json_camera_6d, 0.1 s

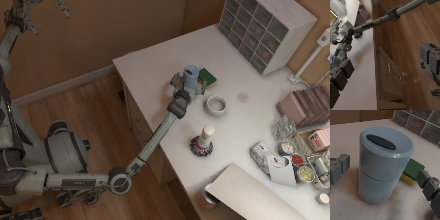R 122 -146 1114, 32 -60 74, 94 32 -14, 116. L -407 -304 869, 49 87 9, -86 50 -7, 116. Camera 942, 5 -52 -86
{"right": {"position": [0.122, -0.146, 1.114], "rotation": [0.149, -0.736, -0.660, 0.937, 0.318, -0.144], "gripper": 0.116}, "left": {"position": [-0.407, -0.304, 0.869], "rotation": [0.100, 0.043, -0.994, -0.864, 0.499, -0.066], "gripper": 0.116}}

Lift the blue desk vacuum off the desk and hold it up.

{"right": {"position": [0.121, -0.150, 1.112], "rotation": [0.149, -0.736, -0.660, 0.937, 0.319, -0.144], "gripper": 0.076}, "left": {"position": [-0.395, -0.303, 0.869], "rotation": [0.135, 0.046, -0.990, -0.851, 0.517, -0.092], "gripper": 0.076}}
